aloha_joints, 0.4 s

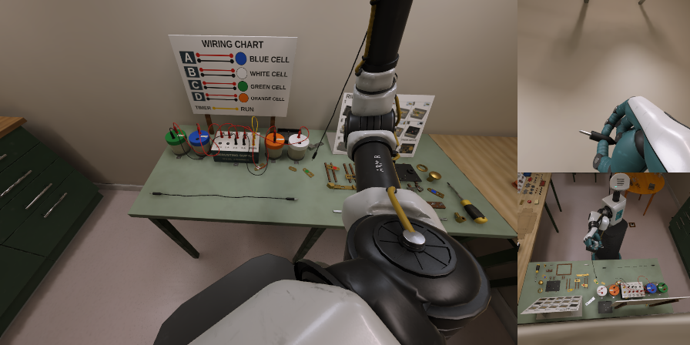R joints 70 52 112 9 -99 70, 417 -539 698, 90 -16 -40, 5 -89 46, 0, tips 17 35 106, 19 55 107, 6 45 63, -10 42 56, -22 42 51. Torso joints 409. Base. Head -32 50. Camera 60 -46 657, 54 -33 -77, -52 -85 0
[1.221, 0.899, 1.960, 0.155, -1.724, 1.213, 0.00, 0.017, 0.035, 0.106, 0.019, 0.055, 0.107, 0.006, 0.045, 0.063, -0.010, 0.042, 0.056, -0.022, 0.042, 0.051, 0.409, 0.000, 0.000, 0.000, -0.551, 0.871]

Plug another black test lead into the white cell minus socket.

[1.225, 0.889, 2.004, 0.170, -1.775, 1.216, 0.00, 0.019, 0.050, 0.097, 0.022, 0.041, 0.098, 0.006, 0.044, 0.063, -0.010, 0.042, 0.056, -0.022, 0.042, 0.051, 0.409, 0.000, 0.000, 0.000, -0.554, 0.871]
